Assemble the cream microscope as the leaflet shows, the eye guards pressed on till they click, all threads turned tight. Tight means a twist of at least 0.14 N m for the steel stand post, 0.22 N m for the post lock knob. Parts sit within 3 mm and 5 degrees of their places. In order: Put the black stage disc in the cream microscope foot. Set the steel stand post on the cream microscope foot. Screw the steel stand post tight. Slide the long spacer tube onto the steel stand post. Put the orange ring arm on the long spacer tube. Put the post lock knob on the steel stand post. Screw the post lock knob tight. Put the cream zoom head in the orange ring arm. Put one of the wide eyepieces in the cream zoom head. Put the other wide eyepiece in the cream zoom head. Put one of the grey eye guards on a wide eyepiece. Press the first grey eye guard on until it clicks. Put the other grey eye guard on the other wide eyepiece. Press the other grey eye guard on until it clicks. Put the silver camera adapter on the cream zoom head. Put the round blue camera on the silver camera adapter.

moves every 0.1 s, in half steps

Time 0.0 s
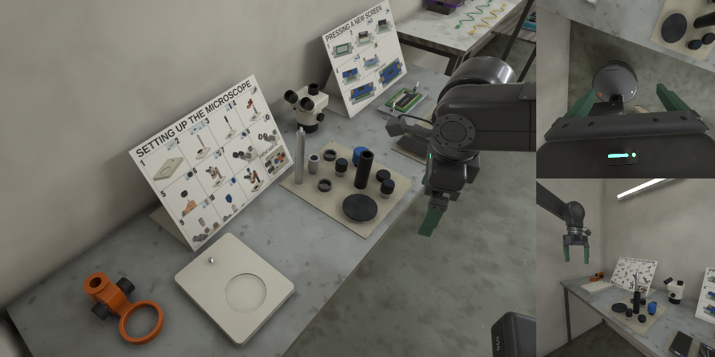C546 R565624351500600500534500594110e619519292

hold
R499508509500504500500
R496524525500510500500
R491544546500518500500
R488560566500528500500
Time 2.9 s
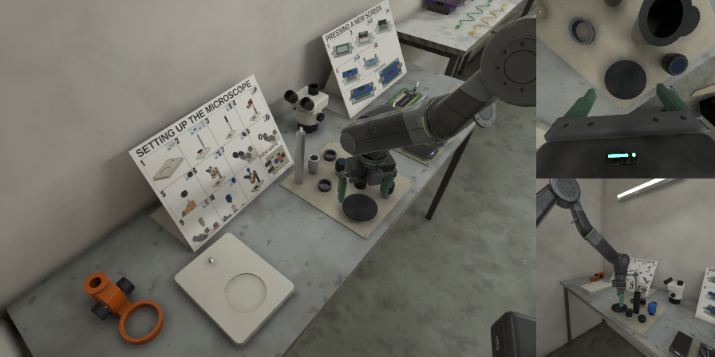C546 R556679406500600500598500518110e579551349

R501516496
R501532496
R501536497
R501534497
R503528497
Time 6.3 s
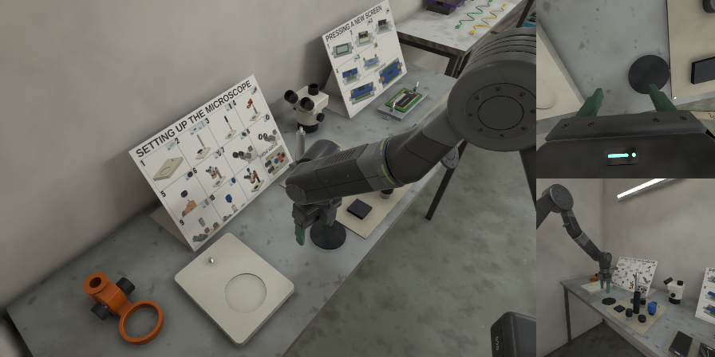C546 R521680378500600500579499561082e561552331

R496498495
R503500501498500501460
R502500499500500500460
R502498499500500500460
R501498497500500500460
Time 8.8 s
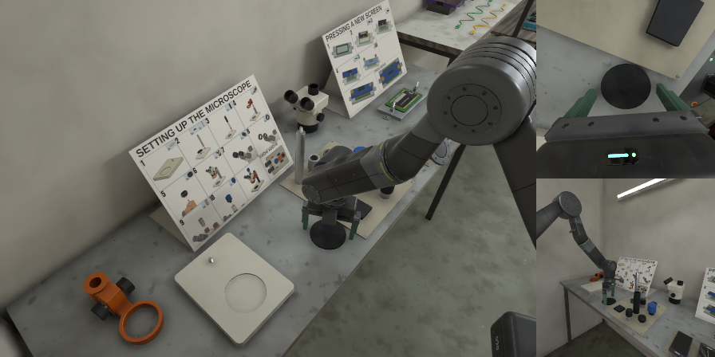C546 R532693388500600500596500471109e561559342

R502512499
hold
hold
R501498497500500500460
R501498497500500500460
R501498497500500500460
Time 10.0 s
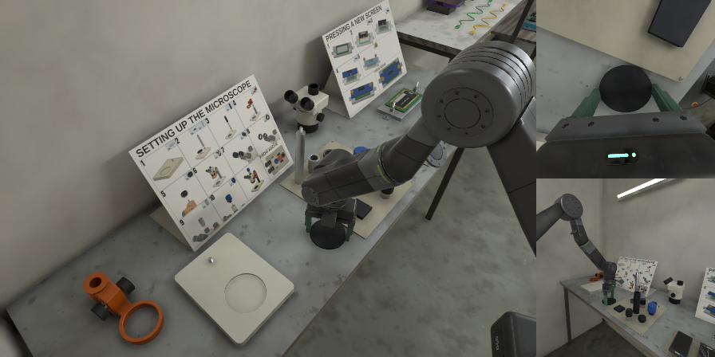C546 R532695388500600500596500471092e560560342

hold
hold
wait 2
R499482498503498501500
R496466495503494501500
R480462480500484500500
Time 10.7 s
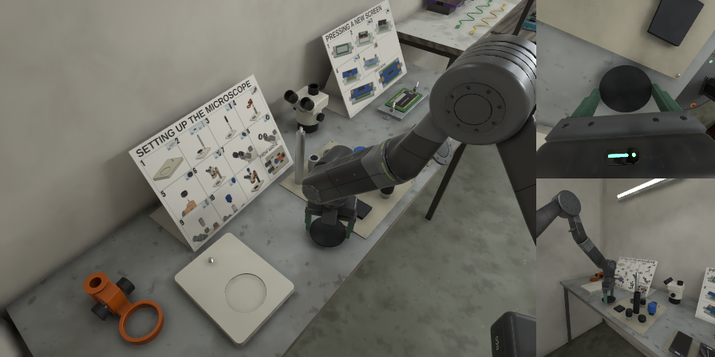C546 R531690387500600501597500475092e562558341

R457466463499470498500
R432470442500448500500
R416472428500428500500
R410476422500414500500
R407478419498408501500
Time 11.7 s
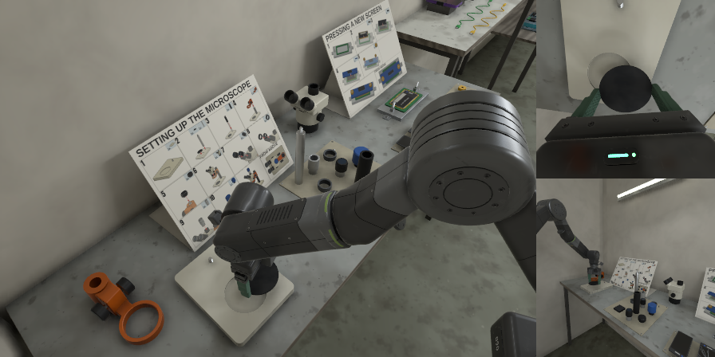C546 R485679349501600500540500592092e545559314

R456502461500468500500
R475508479501484502500
R490512491499492503500
R499508498
R503502501500500500500
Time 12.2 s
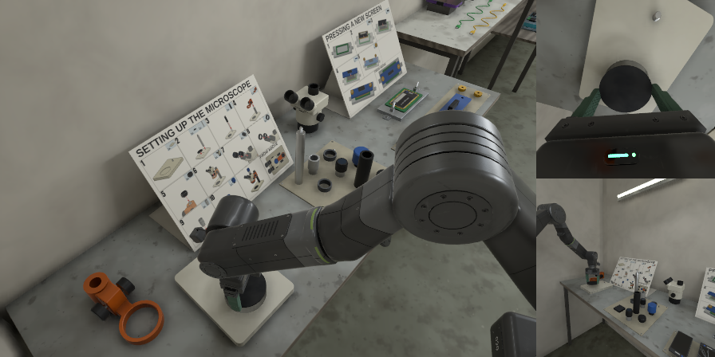C546 R480682345500600500528500596092e542562310

hold
hold
hold
hold
hold
R503498501
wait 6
R500510500
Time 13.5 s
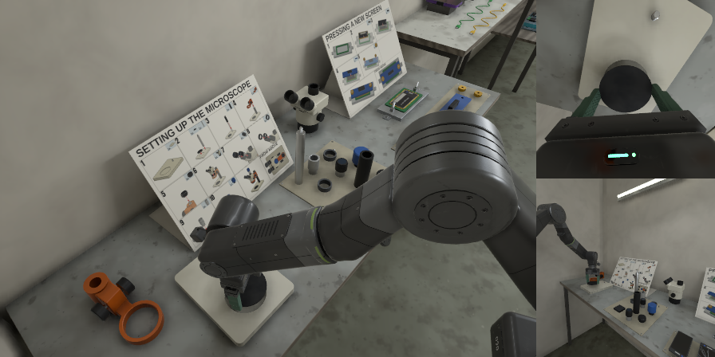C546 R480682345500600500529500596092e542562311

R500522500
R500528500
R498524501
R500518500
R502512499
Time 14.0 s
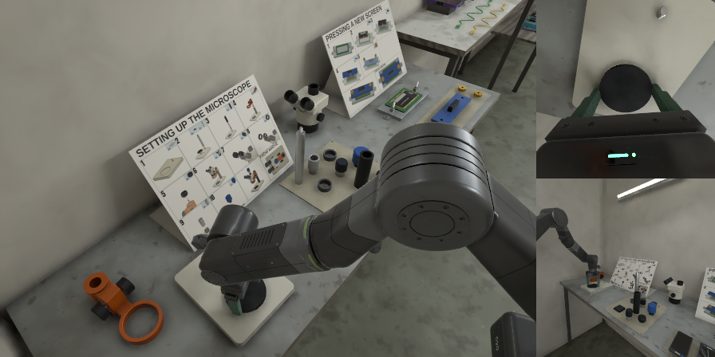C546 R480689345500600500529500596092e539567311

R502506499
hold
hold
hold
hold
R502500499500500500512
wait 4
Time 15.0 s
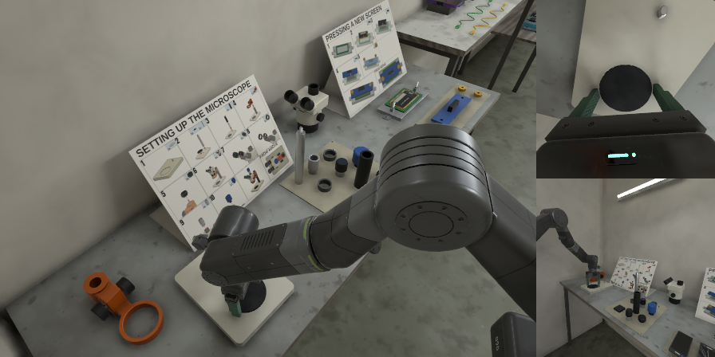C546 R480689345500600500529500596104e539567312

hold
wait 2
R502480499
R502458499
R502436499
R502426499
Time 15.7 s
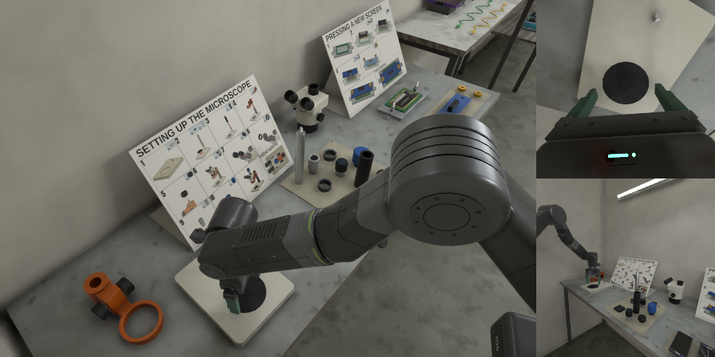C546 R480681345500600500529500596104e542562311

R502424499
R502430499
R500446500
R500466500
R502484499
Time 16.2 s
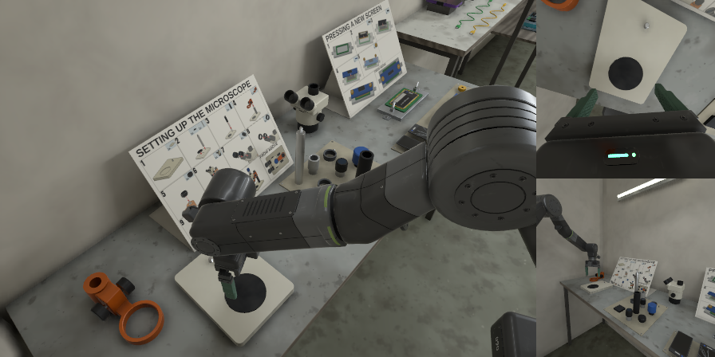C546 R480665345500600500529500596104e548555309

hold
hold
hold
B504501500
B514503500
R498500501 B528506500
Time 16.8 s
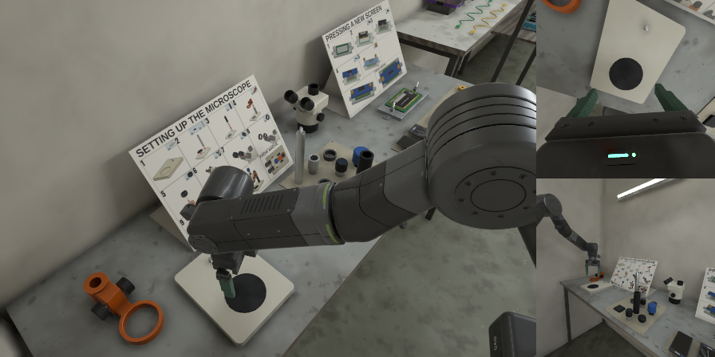C546 R478664345500600500529500596104e545554309

B541508501
B550510501
R500500500 B555511501
B555512500
B551511500
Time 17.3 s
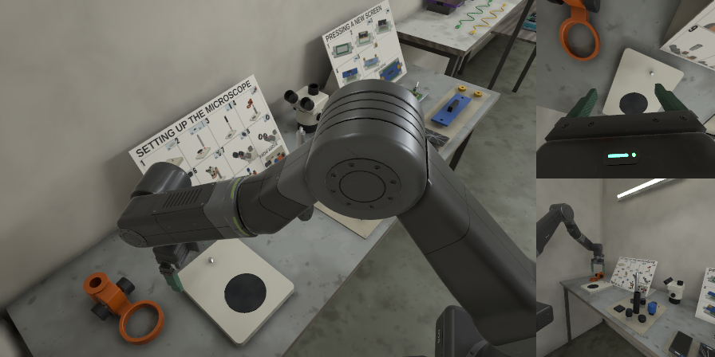C546 R450665349500600500528500596104e518555313

B542509500
B531506501
B517503501
hold
hold
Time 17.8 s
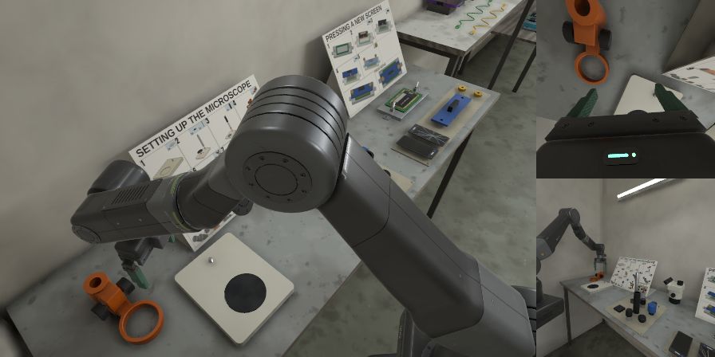C546 R435665351500600500528500596104e504554315

hold
hold
hold
hold
hold
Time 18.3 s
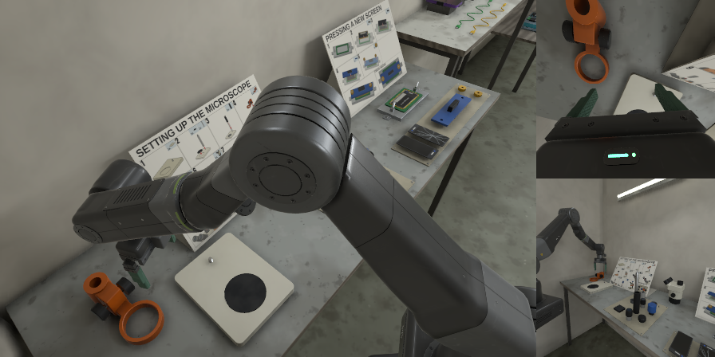C546 R436665351500600500528500596104e504554315

R516492515
R536484534500502500500
R554476555
R568472571500504500460
R578468580500504500460
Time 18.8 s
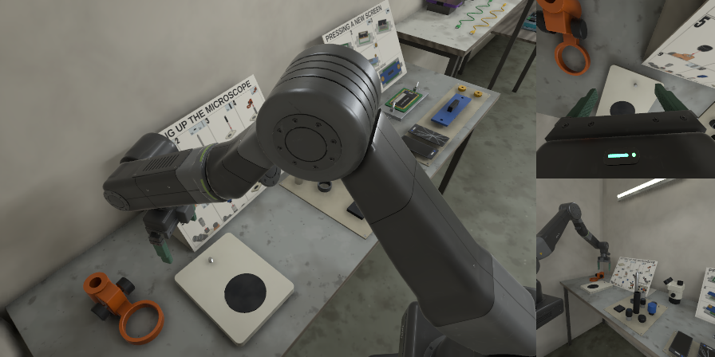C546 R448660365500600500530500595104e511549320

R581466583500504500460
R581466583500506500500
R581466583502506499500
R584466585502506499475
R584464585500506500500
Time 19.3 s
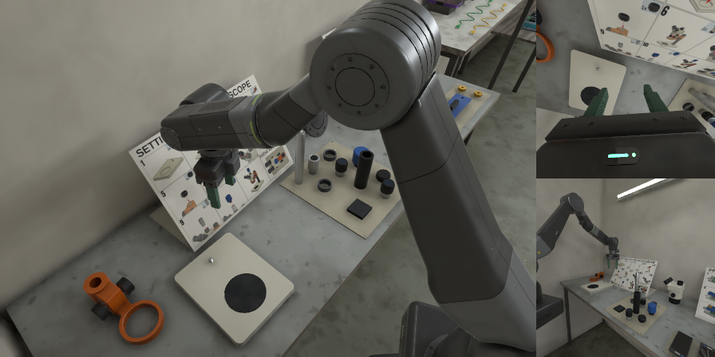C546 R471650388499600500535500594064e524543330

R581466583499506498500
R581466583501506497500
R581466583502506499500
R581466583500506500500
R581466583500506500500
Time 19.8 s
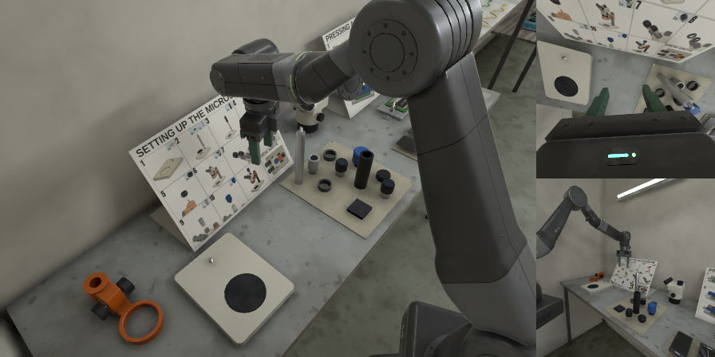C546 R494641412500600499541501591060e536541340

R580468582502506499500
R580472580502504499500
R577476577502504499500
R563482562
R548490544500502500500
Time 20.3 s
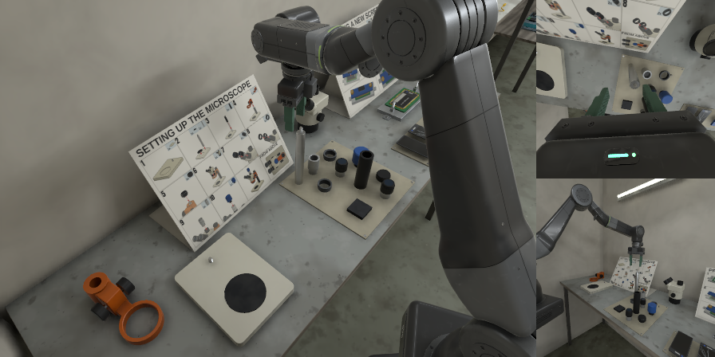C546 R513635432500600500544500590060e544543351

R528498526
R516504514
hold
hold
hold
hold
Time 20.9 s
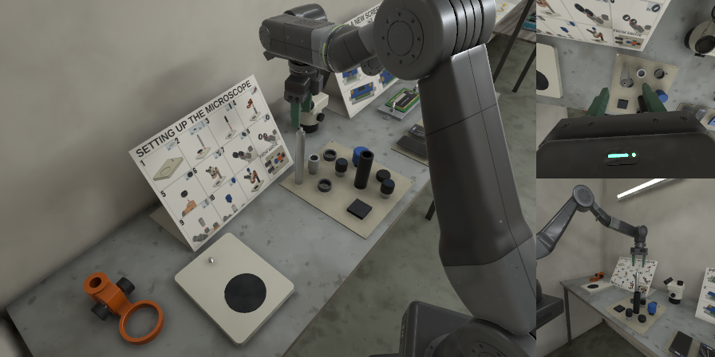C546 R516636436500600500544500590060e546544354

hold
R501498496
hold
R501498496
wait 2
R502520495
R504542494
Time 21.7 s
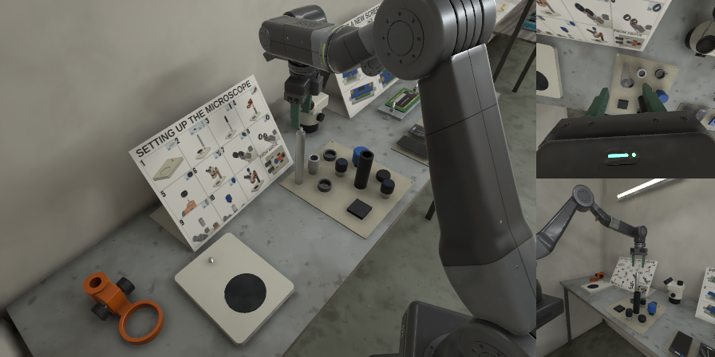C546 R516638435500600500544500590060e545545354

R503560497
R501568497
R501564497
R501554497
R501542497
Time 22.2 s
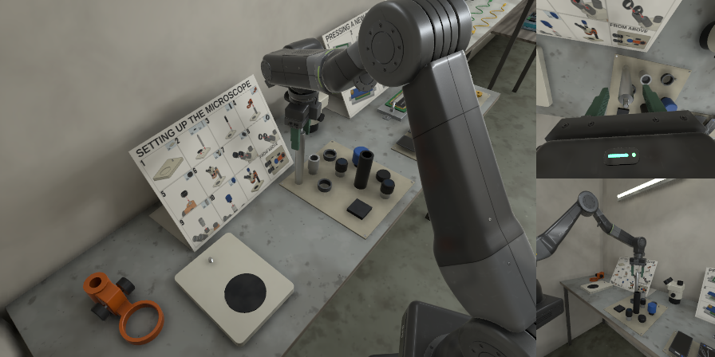C546 R516655435500600500544500590060e542550359

R501532497
R501516497
hold
hold
R501496497500500500460
R501498497500500500460
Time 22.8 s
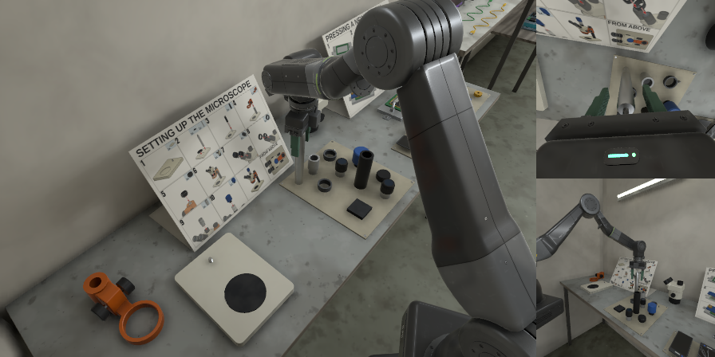C546 R516659435500600500544500590060e542552360

R501498497502500499460
hold
R501496497500500500460
R501498497500500500473
hold
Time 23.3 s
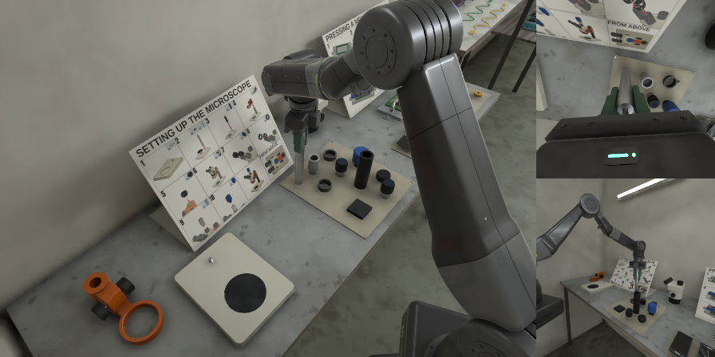C546 R516659435500600500544500590024e542551360

hold
hold
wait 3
R501478497
R501458497
R499450496
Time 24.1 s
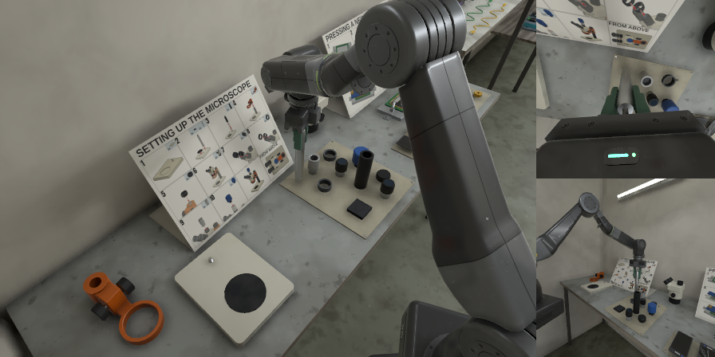C546 R516655435500600500544500590024e542550359

R495454491500498500500
R482464474500488500500
R465472457500478500500
R448480434500466500500
R434484417500454500500
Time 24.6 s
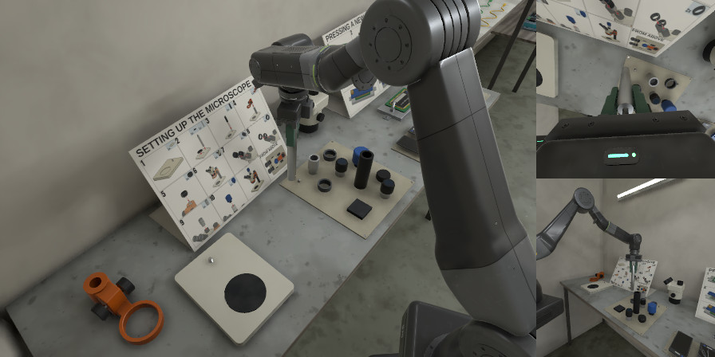C546 R509647426500600500529500596024e541544351

R429488409500444500500
R426490408500438500500
R426492406498434501500
R426494406498432501500
R426494408501430502500
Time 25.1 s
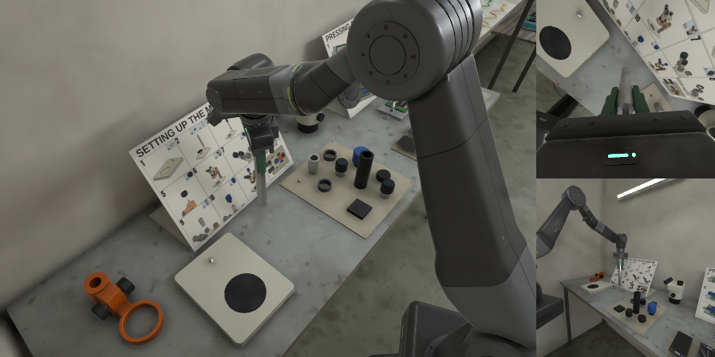C546 R488646401501600500470500595024e534540336

R426494408501432502500
R426496408500434500500
R426498408500438500500
R430500412498446501500
R437504421498454501500
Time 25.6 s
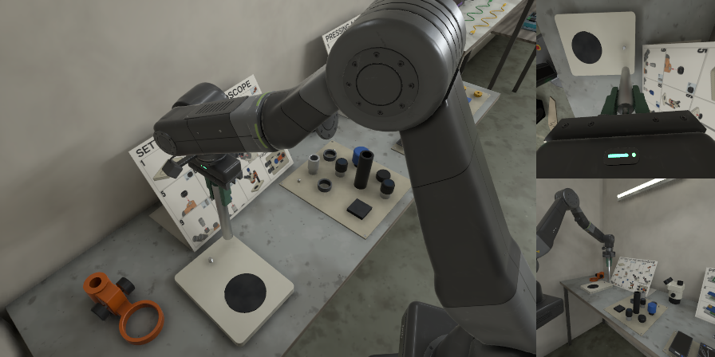C546 R467646376500600500420500560024e526539324

R450508439500468500500
R465508457500480500500
R483508476501490502500
R495510491501496502500
hold
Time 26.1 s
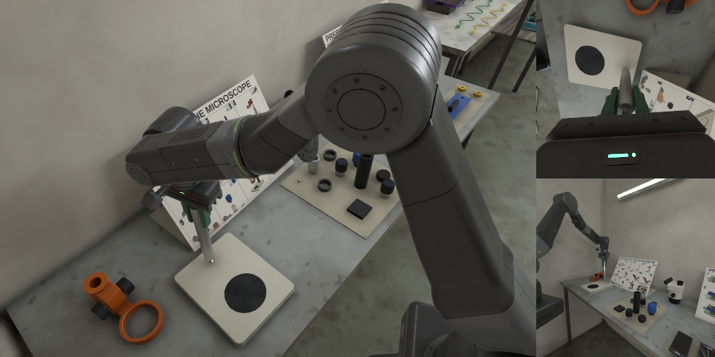C546 R458650365500600500410500545024e521541320

R502500499
hold
hold
hold
hold
hold
R503496501
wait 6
R502498499
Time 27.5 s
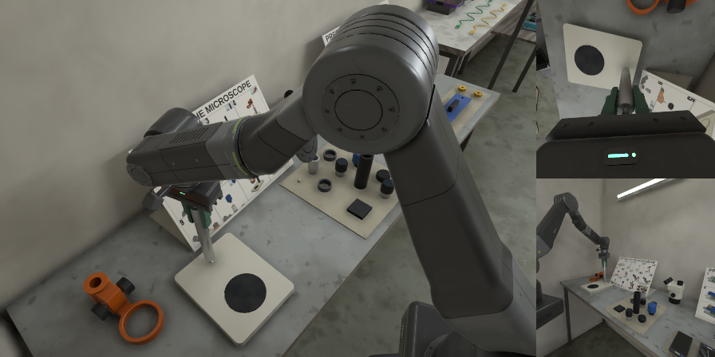C546 R458650366500600500411500545024e521541320

R502500499
R502502499
R502502499
R502502499
R501502497
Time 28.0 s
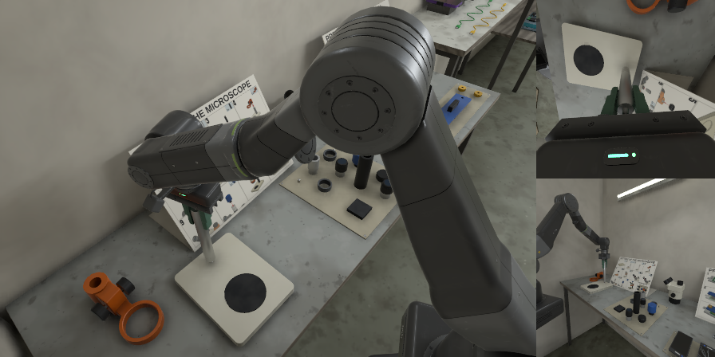C546 R458652366500600500411500545024e520541320

hold
hold
R502496499
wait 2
R502502499
R502506499500506500500
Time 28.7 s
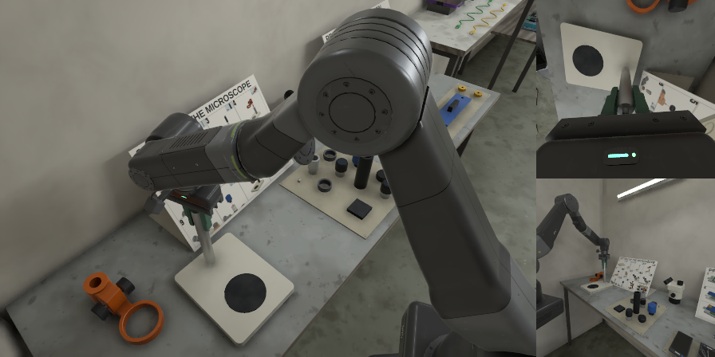C546 R458653366500600500411500545024e520542320

R504504499500544500500
R502498499500586500500
R502498499500602500500
R501498497500604500500
R501498497500606500500
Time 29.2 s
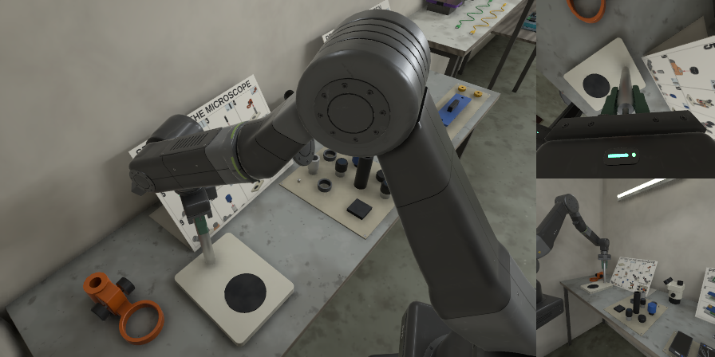C546 R458654366500600500473500596024e520542320

R501498497500606500500
R502498499500606500500
R502498499500606500500
R502498499500606500500
R502498499500604500500
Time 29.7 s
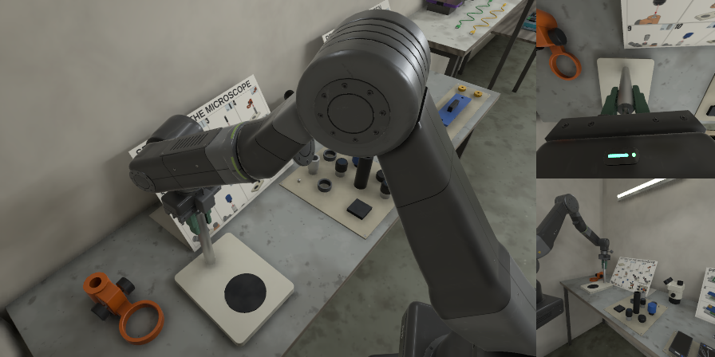C546 R458654366500600500568500573024e520542320

R502498499500604500500
R500498500500606500500
R500498500500606500500
R502498499500606500500
R502498499500606500500
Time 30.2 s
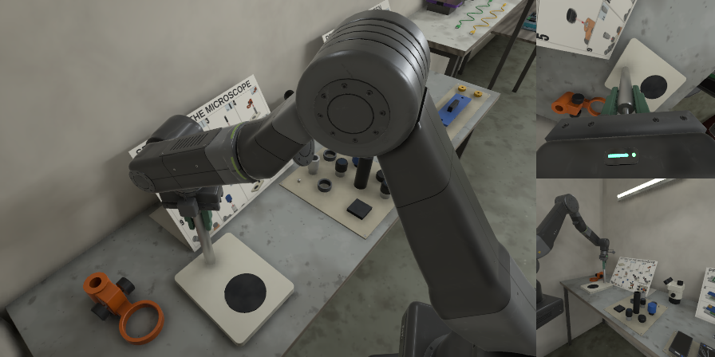C546 R458654365500600500598500481024e520542320

R502498499500606500500
R502498499500606500500
R502498499500606500500
R502498499500606500500
R503498501500604500500
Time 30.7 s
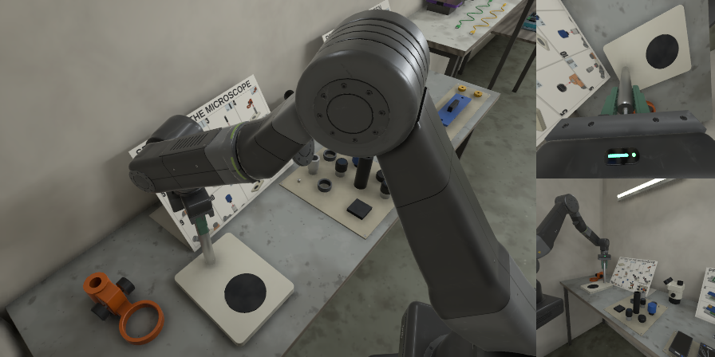C546 R458654366500600500536500407024e520542320

R503498501500604500500
R502498499500598500500
R502498499500562500500
hold
hold
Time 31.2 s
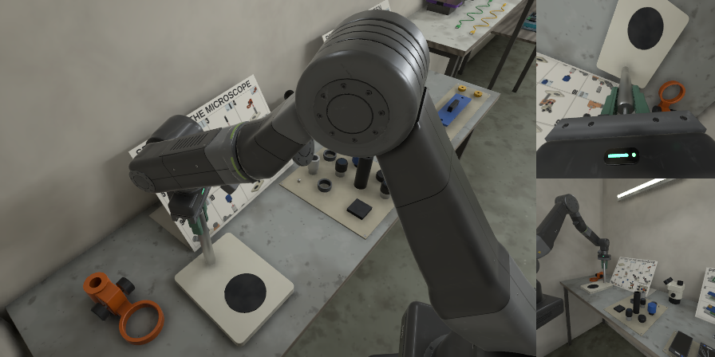C546 R458654366500600500480500402024e520542320

hold
R502500499500500500513
hold
hold
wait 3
R502498499500474500500
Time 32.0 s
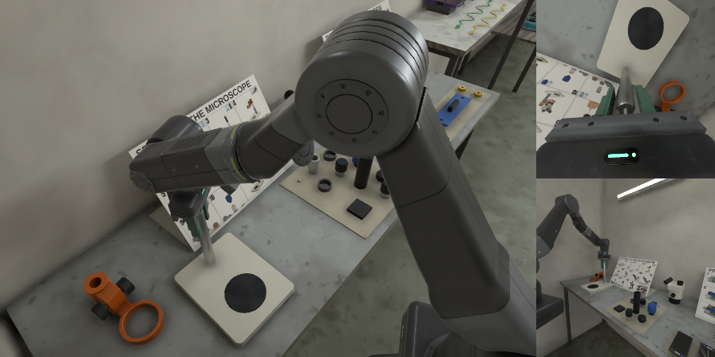C546 R458654366500600500480500402037e519542321

R504498499500426500500
R504498499500396500500
R502498499500386500500
R502498499500384500500
R501498497500384500500
